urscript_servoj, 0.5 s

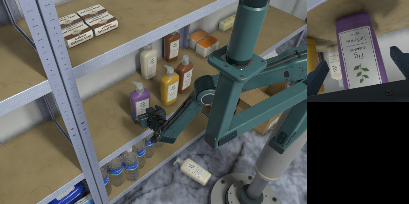R joints -51 106 54 56 -8 63, 516 277 567, 84 -26 -47, 30 95 0, 110. Camera -131 777 1519, 51 -44 -74, -64 -76 0
servoj([-0.8980, 1.8574, 0.9396, 0.9838, -0.1429, 1.0917])
rq_move(0)

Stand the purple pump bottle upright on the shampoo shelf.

servoj([-0.7855, 1.9011, 0.7617, 0.9122, -0.1502, 0.9204])
